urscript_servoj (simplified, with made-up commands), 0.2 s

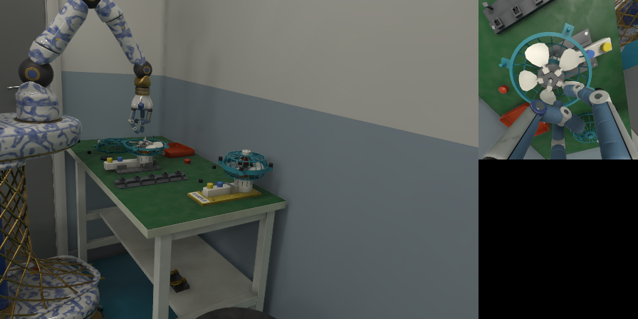R joints 41 26 17 122 -14 34 -120, 401 -173 164, 0 0 -100, -27 96 0, 28, tips 0 28 104, 16 9 146, -16 9 146. Torso joints 570. Base. Camera -666 -1376 509, 81 53 -27, 57 -82 9
servoj([0.7166, 0.4598, 0.2901, 2.1276, -0.2377, 0.5849, -2.0981])
rq_move(205)
set_thumb([0.000, 0.028, 0.104])
set_index([0.016, 0.009, 0.146])
set_middle([-0.016, 0.009, 0.146])
set_torso([0.570])
set_base([0.000, 0.000, 0.0000])

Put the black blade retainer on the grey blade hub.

servoj([0.6559, 0.4283, 0.2856, 2.1663, -0.2221, 0.5745, -1.9967])
rq_move(203)
set_thumb([0.000, -0.021, 0.145])
set_index([0.023, 0.013, 0.146])
set_middle([-0.023, 0.014, 0.146])
set_base([0.000, 0.000, 0.0001])
